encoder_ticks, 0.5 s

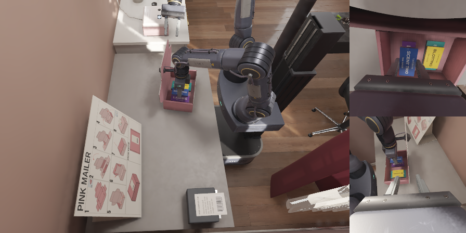R joints -18 11 -21 87 29 77 -88, 461 -144 258, 13 70 -70, 98 -18 0, 44. L joints -23 28 4 100 -23 64 29, 424 72 75, 0 1 -100, -19 -98 -1, 44. Torso joints 365. Base. Camera 484 699 878, -3 -51 -86, -100 4 1
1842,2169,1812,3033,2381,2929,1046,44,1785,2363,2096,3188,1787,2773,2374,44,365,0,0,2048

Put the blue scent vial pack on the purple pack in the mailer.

1842,2169,1812,3034,2381,2929,1046,44,1797,2407,2081,3227,1767,2684,2391,37,365,0,0,2048
